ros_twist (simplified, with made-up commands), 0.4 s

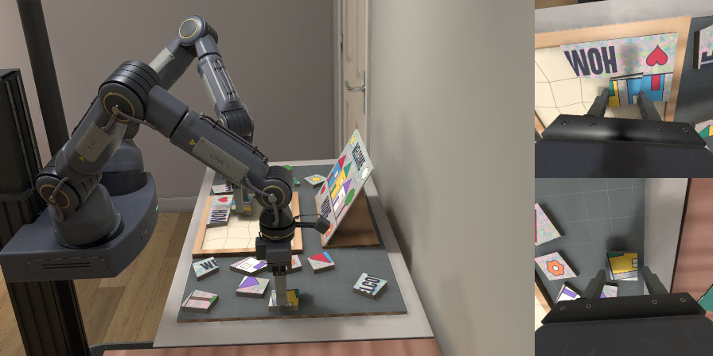R 518 -379 46, 0 0 -100, 0 -100 0, 66. L 419 29 44, 0 0 -100, 19 98 0, 52. Base. Camera 535 -1330 697, -3 92 -39, 100 1 -6

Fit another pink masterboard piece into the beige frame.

right_twist: {linear: {x: 0.000, y: 0.000, z: 0.000}, angular: {x: 0.00, y: 0.00, z: 0.00}}
right_gripper: {position: 0.066}
left_twist: {linear: {x: -0.006, y: 0.006, z: -0.006}, angular: {x: 0.00, y: 0.00, z: 0.00}}
left_gripper: {position: 0.067}
cmd_vel: {linear: {x: 0.000, y: 0.000}, angular: {z: 0.000}}
